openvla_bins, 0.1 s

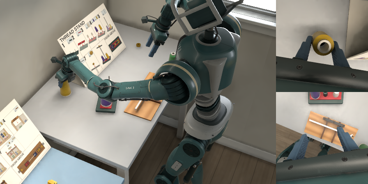R 56 -199 1763, -38 70 60, -15 -69 70, 67. L -383 -48 1967, -29 49 82, 65 -53 55, 44. Base. Camera 1404, 1 -72 -69

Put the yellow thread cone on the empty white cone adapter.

128 128 128 128 128 128 156 128 126 126 128 128 128 79 128 128 128
